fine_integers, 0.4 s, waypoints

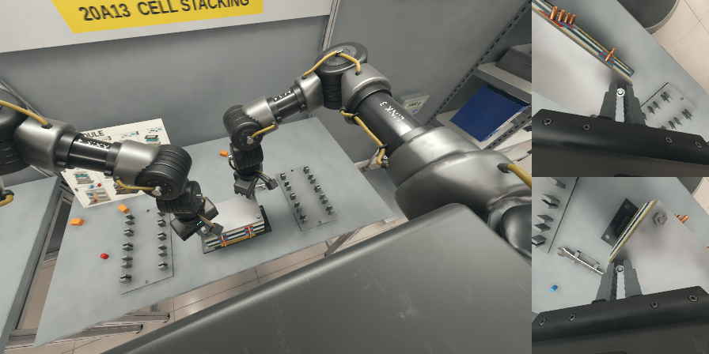R 460 -100 1024, 1 0 -100, -74 68 0, 12. L 383 74 1024, 0 0 -100, -40 92 0, 12. Base. Camera 119 -26 1600, 55 -21 -81, -35 -94 0
46045,-9967,102380,-12565,28672,-9,1210,38347,7409,102448,6430,-30728,-10,1210,0,0,0

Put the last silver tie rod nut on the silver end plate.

45775,-9972,102160,1485,31340,31,11,38277,7425,102225,-7810,-30413,-24,0,-1,0,1
